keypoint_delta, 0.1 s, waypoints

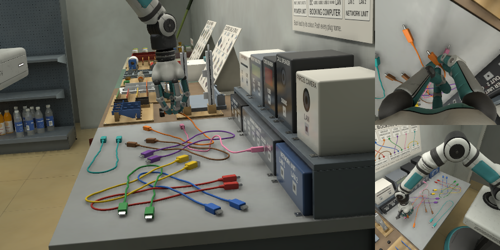R -68 312 1554, 5 100 1, 89 -3 -46, 29, tips 0 28 100, 13 -4 148, 12 16 147, -12 16 146, -12 -3 148. Base. Camera 379, -2 23 97, 100 7 0

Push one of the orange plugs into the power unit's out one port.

R501491504500501490507498508t500500500i489500494m501501500r500501500l511501494 B500500500
